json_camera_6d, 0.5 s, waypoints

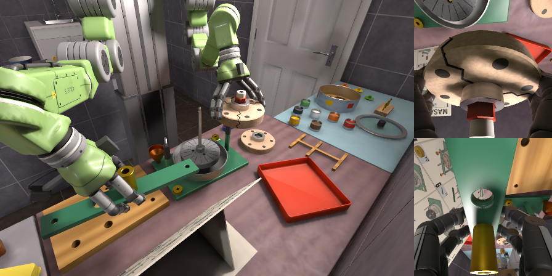R -160 113 428, 31 61 73, -56 -50 66, 26, tips 18 -22 145, 18 20 145, -18 27 146, -18 -26 146. L 98 -85 652, 20 95 23, 88 -28 39, 126, tips 18 77 143, 18 -79 142, -18 -80 142, -18 78 143. Base. Camera 590, 1 -80 -59
{"right": {"position": [-0.160, 0.113, 0.428], "rotation": [-0.766, 0.615, -0.187, -0.563, -0.500, 0.658], "gripper": 0.026, "thumb": [0.018, -0.022, 0.145], "index": [0.018, 0.020, 0.145], "middle": [-0.018, 0.027, 0.146], "ring": [-0.018, -0.026, 0.146]}, "left": {"position": [0.098, -0.085, 0.652], "rotation": [-0.437, -0.128, 0.890, 0.877, -0.279, 0.391], "gripper": 0.126, "thumb": [0.018, 0.077, 0.143], "index": [0.018, -0.079, 0.142], "middle": [-0.018, -0.080, 0.142], "ring": [-0.018, 0.078, 0.143]}, "base": [0.000, 0.000, 0.000]}

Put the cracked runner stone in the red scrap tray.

{"right": {"position": [-0.161, 0.109, 0.426], "rotation": [-0.764, 0.617, -0.186, -0.563, -0.499, 0.659], "gripper": 0.011, "thumb": [0.018, -0.011, 0.141], "index": [0.019, 0.003, 0.139], "middle": [-0.017, -0.005, 0.131], "ring": [-0.017, 0.005, 0.132]}, "left": {"position": [0.180, -0.019, 0.667], "rotation": [-0.599, -0.050, 0.799, 0.748, -0.391, 0.536], "gripper": 0.125, "thumb": [0.017, 0.047, 0.150], "index": [0.020, -0.030, 0.150], "middle": [-0.016, -0.022, 0.149], "ring": [-0.016, 0.011, 0.146]}, "base": [0.000, 0.000, 0.000]}
